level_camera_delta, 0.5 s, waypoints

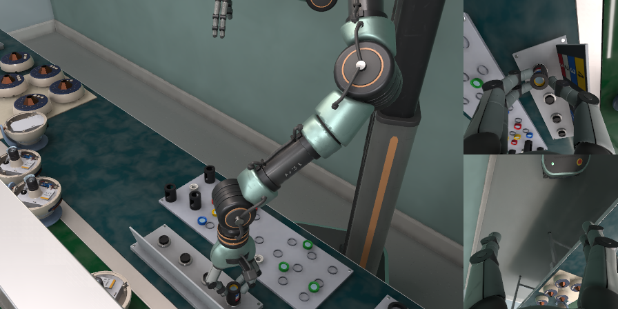R -20 627 1512, 0 100 0, -23 0 -97, 126, tips 0 -75 146, 12 74 147, -12 74 147. L 7 837 644, 0 100 0, -92 0 -40, 23, tips 0 20 145, 12 -20 146, -12 -20 147. Base. Camera 893, 0 61 79, 100 -1 0

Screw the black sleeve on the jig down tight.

R500500500500500500500 L502500499499410500510t500505500i500495500m500495500
